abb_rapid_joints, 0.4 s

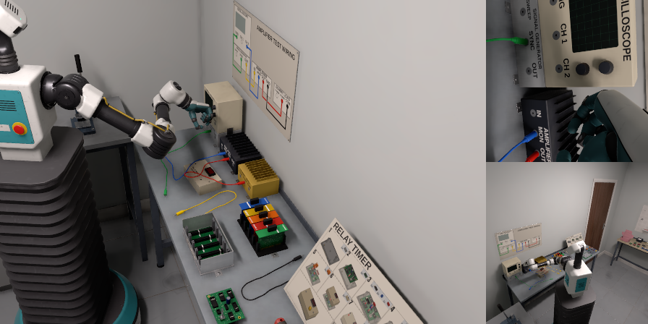R joints -6 56 106 10 -90 33, 348 -588 158, -37 -44 -82, 83 -55 -8, 12, tips 17 28 106, 17 66 107, 6 43 74, -10 40 66, -22 39 60. Torso joints 451. Base. Camera -1359 -787 1207, 81 2 -58, 4 -100 3
MoveAbsJ [-6.5,55.7,106.2,9.8,-89.8,32.7], vmax, fine, tool0;
g_MoveTo 11.6;
Set_thumb [17.5,28.1,106.4];
Set_index [17.4,66.2,107.4];
Set_middle [6.3,43.3,73.8];
Set_ring [-9.7,40.2,65.8];
Set_little [-21.6,38.8,59.8];
Set_torso [451.3];
Set_base [0.0,0.0,0.0];

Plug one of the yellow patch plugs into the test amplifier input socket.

MoveAbsJ [-8.0,59.4,107.6,13.1,-96.3,41.8], vmax, fine, tool0;
g_MoveTo 11.8;
Set_thumb [17.4,27.5,106.7];
Set_index [17.1,65.7,108.1];
Set_middle [6.6,43.5,73.1];
Set_little [-20.6,38.8,59.8];
Set_base [0.1,-0.1,0.0];
